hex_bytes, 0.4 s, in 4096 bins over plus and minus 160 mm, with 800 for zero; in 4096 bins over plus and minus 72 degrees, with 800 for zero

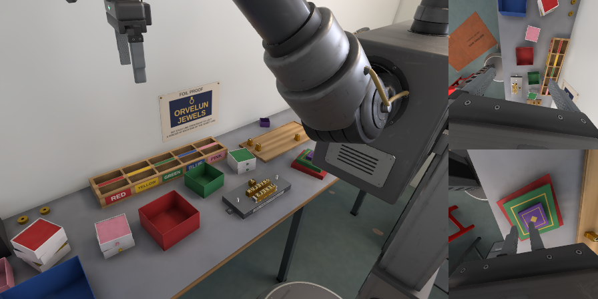R 431 611 938, 0 100 0, -65 0 76, 23. L -177 177 552, 0 100 0, -49 0 87, 110. Base. Camera 703, 2 55 83, 100 -4 0

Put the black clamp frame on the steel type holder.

2217BA800800800800CB17FC8017FF800800800000800800800
